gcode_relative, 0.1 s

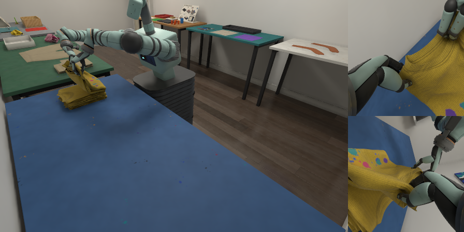R 576 -118 186, 41 18 -90, -13 98 14, 0, tips 18 37 103, 15 52 106, 3 47 105. L 562 22 191, 6 0 -100, -100 -7 -6, 0, tips 10 -37 103, 20 -46 104, 2 -49 105. Base. Camera 792 1080 582, -52 -63 -57, -77 64 0

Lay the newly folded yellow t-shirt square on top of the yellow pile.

T1 G91 G1 X4.3 Y0.4 Z-4.7 A0.0 B0.4 C0.1 S0.0
T2 G91 G1 X4.9 Y0.8 Z-4.6 A0.2 B0.1 C0.0 S0.0
